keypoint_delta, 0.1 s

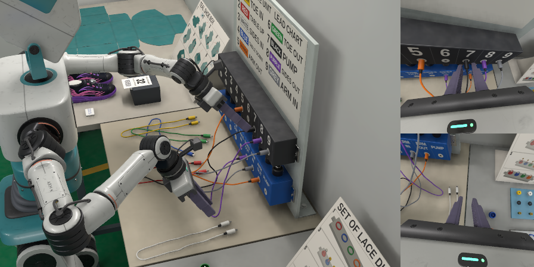R 1 1027 1083, 49 87 10, 20 0 -98, 26. L 115 963 1373, 70 71 -8, 24 -35 -91, 26. Base. Camera 2047, -1 58 81, 100 2 0

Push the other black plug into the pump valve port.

R486507535516498469492498468 L461480498498504506498500508 B500500500
